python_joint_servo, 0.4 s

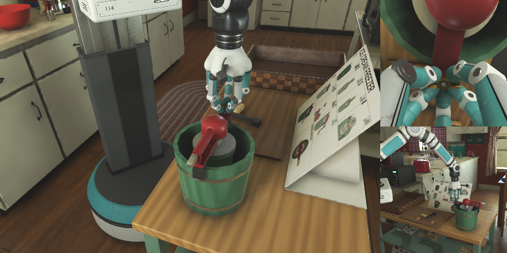R joints -7 46 91 -1 42 -165, 641 74 214, 0 -1 -100, -99 12 -1, 10, tips 0 -18 146, 17 -5 147, 6 10 147, -6 8 146, -12 -3 146. Torso joints 799. Camera 1132 -288 572, -73 38 -57, 49 87 -4
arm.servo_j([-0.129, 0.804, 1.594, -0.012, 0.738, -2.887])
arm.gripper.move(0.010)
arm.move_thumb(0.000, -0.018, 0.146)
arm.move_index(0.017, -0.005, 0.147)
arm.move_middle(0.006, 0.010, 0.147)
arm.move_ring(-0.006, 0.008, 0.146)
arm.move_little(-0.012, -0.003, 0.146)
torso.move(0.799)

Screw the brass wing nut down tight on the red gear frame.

arm.servo_j([-0.129, 0.813, 1.581, -0.008, 0.746, -2.220])
arm.gripper.move(0.000)
arm.move_thumb(0.001, -0.007, 0.140)
arm.move_index(0.000, -0.003, 0.138)
arm.move_middle(-0.004, -0.001, 0.138)
arm.move_ring(0.003, -0.005, 0.136)
arm.move_little(0.001, 0.003, 0.138)
